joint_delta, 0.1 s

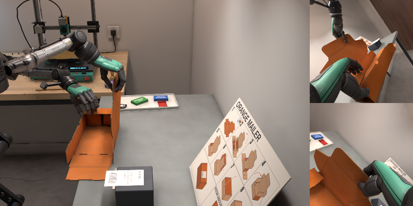R joints 95 30 -88 91 56 -68 57, 598 -42 1097, 11 -1 -99, 98 17 11, 0, tips 14 39 122, 20 52 124, 4 49 124, -11 47 118, -27 61 108. L joints 7 43 -25 116 62 -32 -23, 460 85 939, 35 -38 -86, -58 64 -51, 55, tips 15 -12 125, 21 -82 125, 3 -82 125, -12 -83 122, -28 -85 110. Torso joints 329. Base. Camera 691 -1222 1571, 4 91 -41, 100 -4 -1

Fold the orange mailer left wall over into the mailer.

R496498497496499502500500t501528486i500486494m501488493r500497498l500501500 L556472478492409381588499t499500500i500500500m500501500r500500500l500501500 B500500500
